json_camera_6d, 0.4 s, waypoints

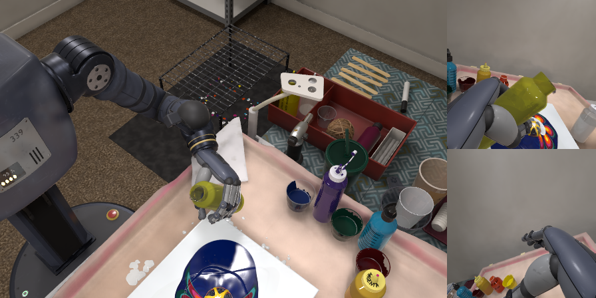R -185 326 487, 80 -24 54, 57 56 -60, 96, tips 15 -12 123, 21 106 124, 4 106 125, -13 107 122, -28 104 102. L -27 135 821, -23 97 -6, -87 -18 45, 4, tips 16 -31 121, 19 -56 124, 4 -45 121, -12 -51 121, -28 -67 110. Camera 915, -2 -60 -80
{"right": {"position": [-0.185, 0.326, 0.487], "rotation": [0.162, -0.792, -0.589, 0.574, 0.561, -0.597], "gripper": 0.096, "thumb": [0.015, -0.012, 0.123], "index": [0.021, 0.106, 0.124], "middle": [0.004, 0.106, 0.125], "ring": [-0.013, 0.107, 0.122], "little": [-0.028, 0.104, 0.102]}, "left": {"position": [-0.027, 0.135, 0.821], "rotation": [-0.428, -0.162, -0.889, -0.873, -0.179, 0.453], "gripper": 0.004, "thumb": [0.016, -0.031, 0.121], "index": [0.019, -0.056, 0.124], "middle": [0.004, -0.045, 0.121], "ring": [-0.012, -0.051, 0.121], "little": [-0.028, -0.067, 0.110]}}

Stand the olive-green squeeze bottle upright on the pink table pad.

{"right": {"position": [-0.185, 0.326, 0.487], "rotation": [0.162, -0.792, -0.589, 0.573, 0.561, -0.598], "gripper": 0.096, "thumb": [0.015, -0.012, 0.123], "index": [0.021, 0.106, 0.124], "middle": [0.004, 0.106, 0.125], "ring": [-0.013, 0.107, 0.122], "little": [-0.028, 0.104, 0.102]}, "left": {"position": [-0.075, 0.114, 0.829], "rotation": [-0.217, -0.426, -0.878, -0.905, -0.249, 0.344], "gripper": 0.000, "thumb": [0.019, -0.057, 0.112], "index": [0.019, -0.040, 0.118], "middle": [0.004, -0.045, 0.121], "ring": [-0.012, -0.049, 0.120], "little": [-0.027, -0.066, 0.109]}}
